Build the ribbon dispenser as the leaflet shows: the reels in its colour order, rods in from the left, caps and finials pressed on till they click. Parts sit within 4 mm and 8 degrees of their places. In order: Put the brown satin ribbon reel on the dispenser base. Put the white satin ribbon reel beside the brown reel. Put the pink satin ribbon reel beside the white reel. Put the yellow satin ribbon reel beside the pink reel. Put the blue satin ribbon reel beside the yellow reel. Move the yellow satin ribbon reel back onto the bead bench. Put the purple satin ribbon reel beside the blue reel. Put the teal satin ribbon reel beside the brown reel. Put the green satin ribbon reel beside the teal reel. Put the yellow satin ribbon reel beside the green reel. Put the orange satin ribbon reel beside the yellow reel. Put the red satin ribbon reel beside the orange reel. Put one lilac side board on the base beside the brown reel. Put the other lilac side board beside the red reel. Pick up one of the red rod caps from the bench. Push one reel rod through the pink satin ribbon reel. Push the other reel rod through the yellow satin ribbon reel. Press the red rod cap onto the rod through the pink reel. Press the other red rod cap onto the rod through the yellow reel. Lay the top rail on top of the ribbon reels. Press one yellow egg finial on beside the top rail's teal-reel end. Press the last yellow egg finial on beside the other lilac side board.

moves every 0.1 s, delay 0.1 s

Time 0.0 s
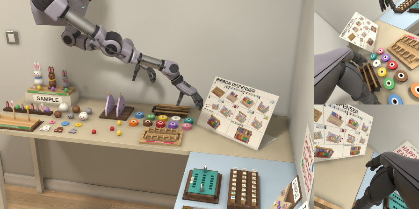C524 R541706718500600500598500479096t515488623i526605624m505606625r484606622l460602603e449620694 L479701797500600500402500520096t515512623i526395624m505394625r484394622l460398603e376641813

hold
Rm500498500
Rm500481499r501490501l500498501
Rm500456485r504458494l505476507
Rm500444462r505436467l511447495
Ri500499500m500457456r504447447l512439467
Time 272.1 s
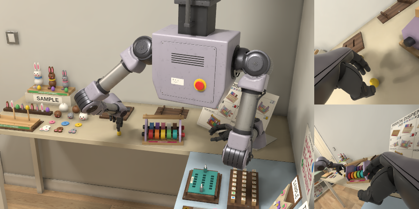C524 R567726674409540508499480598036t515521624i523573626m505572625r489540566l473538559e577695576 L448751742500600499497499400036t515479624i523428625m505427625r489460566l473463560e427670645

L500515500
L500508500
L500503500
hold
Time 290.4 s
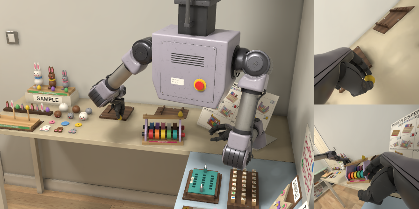C524 R567726673409540507499480598036t515521624i523573626m505572625r489540566l473538559e577695576 L448745769499600500469500405013t514467624i522440625m505440625r489460560l473462555e437673671

L535474469500492499500r500499498l500499498
L535474470500493499500m500517492r500499498l500499498
L535474470500493499500
L535474469499492499500
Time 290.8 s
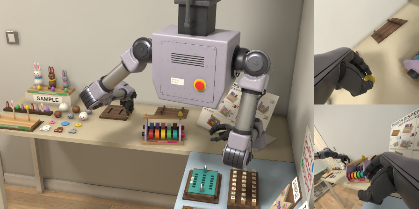C524 R567726674409540507499480598036t515521624i523573626m505572625r489540566l473538559e577695576 L462734757500600501479501402012t514467624i522440625m505440626r488458557l473461552e429671658

L535475468499492500500m500517491r500499499l500499499
L535476469499492500500
L534476470499493500500
L532478471500493500500
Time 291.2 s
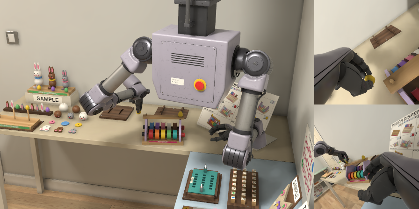C524 R567726674409540507499480598036t515521624i523573626m505572625r489540566l473538559e577695576 L477724744500600501491501400012t514467624i522440625m505440626r488457556l472461551e431674650

L524488478500495500500
L516499486499497500500
L507503495499499500500
hold
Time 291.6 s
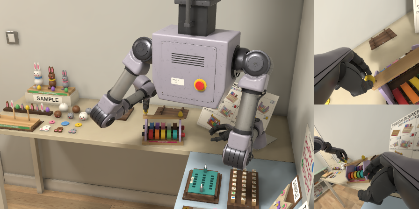C524 R567726673409540507499480598036t515521624i523573626m505572625r489540566l473538559e577695576 L485720736500600501497501400012t514467624i522440625m505440626r488457556l472460551e443684641

hold
L500500500
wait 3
L501500500
hold
hold
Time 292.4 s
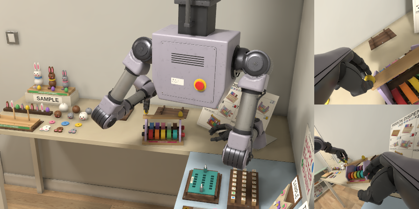C524 R567726674409540508499480598036t515521624i523573626m505572625r489540566l473538559e577695576 L486720736500600500497500400012t514467624i522440625m505440626r488457556l472460551e445685641

Lt506470487i499518493l500499500
hold
L500500501
L499501502
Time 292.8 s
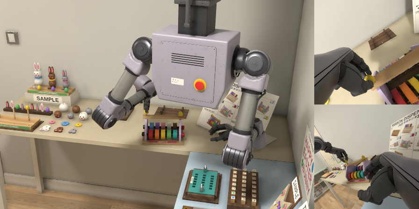C524 R567726674409540508499480598036t515521624i523573626m505572625r489540566l473538559e577695576 L486720736500600500497500400012t515467624i522440625m505440626r488457556l472460551e445685641

L499502502499499500500
L500504501
L501505500500500500500
L500504500
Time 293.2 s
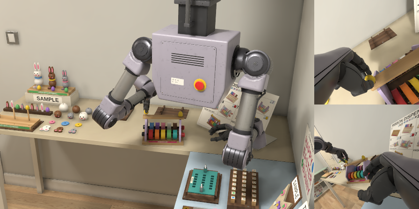C524 R567726674409540508499480598036t515521624i523573626m505572625r489540566l473538559e577695576 L486721736500600500498500400012t516467624i522440625m505440626r488457556l472460551e446686641

L499503500
hold
hold
hold
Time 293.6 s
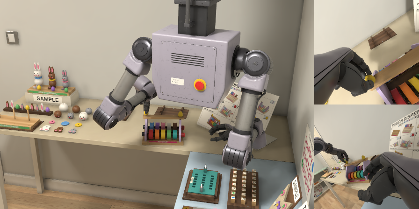C524 R567726674409540508499480598036t515521624i523573626m505572625r489540566l473538559e577695576 L486722736500600500497500400012t516467624i522440625m505440626r488457556l472460551e446686641

L500503500
L500507500
L500508499
L500509498
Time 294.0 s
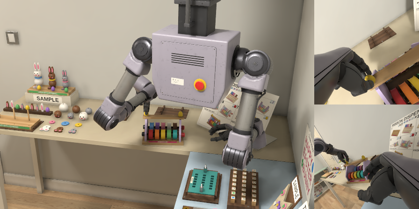C524 R567726674409540508499480598036t515521624i523573626m505572625r489540566l473538559e577695576 L486723736500600500497500400012t516467624i522440625m505440625r488457556l472460551e447687640

L500511497
L500512496
Lt503467485i499516493m500515493
hold
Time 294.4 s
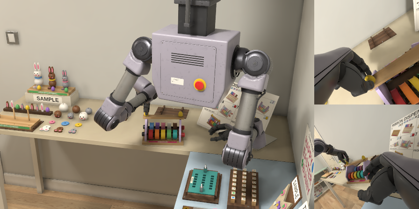C524 R567726674409540508499480598036t515521624i523573626m505572625r489540566l473538559e577695576 L486724736500600502497502400013t516468624i522441625m505441625r488457556l472460551e448687639

hold
L500505498
L500499499
L500496500
L500494500
L500494501
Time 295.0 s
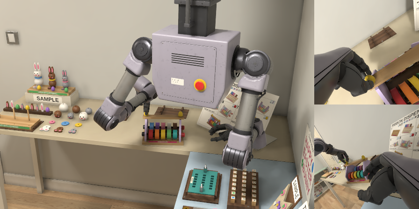C524 R567726673409540508499480598036t515521624i523573626m505572625r489540566l473538559e577695576 L486723736499600500497500400012t515467624i522440625m505440625r488457556l472460551e447687640

L500497500
hold
hold
Lt504469486m500517491
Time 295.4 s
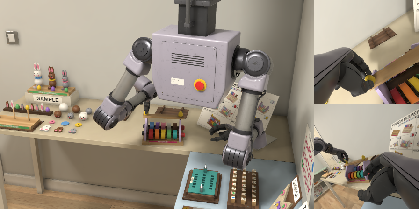C524 R567726673409540508499480598036t515521624i523573626m505572625r489540566l473538559e577695576 L486722736500600500497500400012t515467624i522440625m505440626r488457556l472460551e446686640

hold
hold
L500502501t502482494i499509497m500510496
L500504501t500498500i500501500m500501500
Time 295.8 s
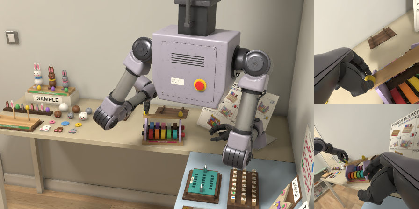C524 R567726673409540508499480598036t515521624i523573626m505572625r489540566l473538559e577695576 L486722736500600500497500400012t515467624i522440625m505440626r488457556l472460551e446686640

L500503500t500501500i500499500m500499500
hold
Lt500500499i500499500m500498500
L500498500i500499500m500498500
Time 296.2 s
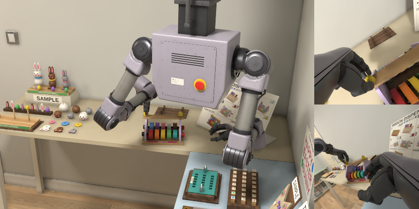C524 R567726673409540508499480598036t515521624i523573626m505572625r489540566l473538559e577695576 L486723736500600500497500400016t515470624i522439625m505439626r488457556l472460551e447687640

L499488497t500504500i500495500m500495500
L498477492t500507500i501492500m500492500r500502504l500502504
L494477475t500510501i501489500m500490500r500503506l501503505
L490483457t500511500i501489500m500489499r500503507l501502506
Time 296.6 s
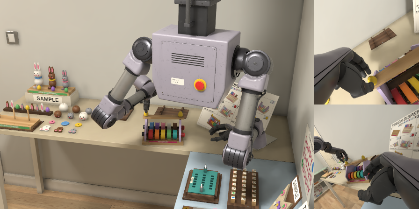C524 R567726674409540508499480598036t515521624i523573626m505572625r489540566l473538559e577695576 L485718735500600500497500400023t515473624i522435625m505434626r488457556l472460552e443684641

L488490446t500511500i501489500m500489499r500501506l500501505
L489493446t500511500i501489500m500489500r500500505
L492495457t500509500i501492500m500492500
L494497469m500495500l500500501
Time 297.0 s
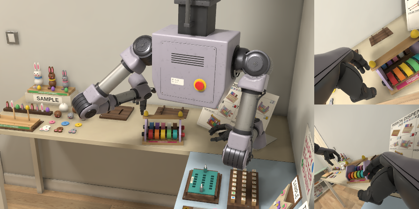C524 R567726673409540507499480598036t515521624i523573626m505572625r489540566l473538559e577695576 L481713715499600501497501400050t515485624i523421625m505421625r489460564l473462558e424666630

L497499484i500498500
L499500494
hold
hold
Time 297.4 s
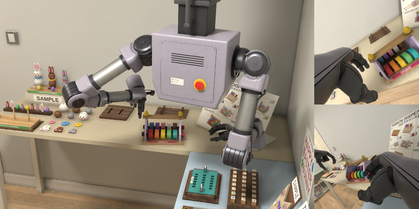C524 R567726674409540507499480598036t515521624i523573626m505572625r489540566l473538559e577695576 L480712707500600500497500400060t515491624i524416625m505416625r489460566l473462559e417655628

hold
hold
hold
hold
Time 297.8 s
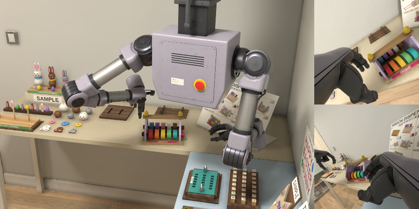C524 R567726674409540508499480598036t515521624i523573626m505572625r489540566l473538559e577695576 L480712707500600500497500400060t515491624i524416625m505416625r489460566l473462559e417655628

hold
hold
hold
hold
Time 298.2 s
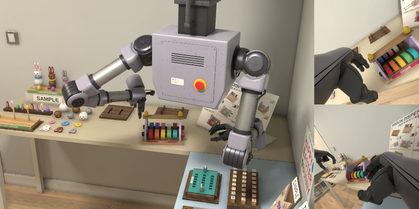C524 R567726674409540508499480598036t515521624i523573626m505572625r489540566l473538559e577695576 L480712707500600500497500400060t515491624i524416625m505416625r489460566l473462559e417655628

hold
hold
hold
hold
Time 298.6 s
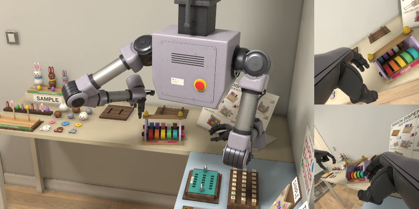C524 R567726674409540508499480598036t515521624i523573626m505572625r489540566l473538559e577695576 L480712707500600500497500400060t515491624i524416625m505416625r489460566l473462559e417655628

done
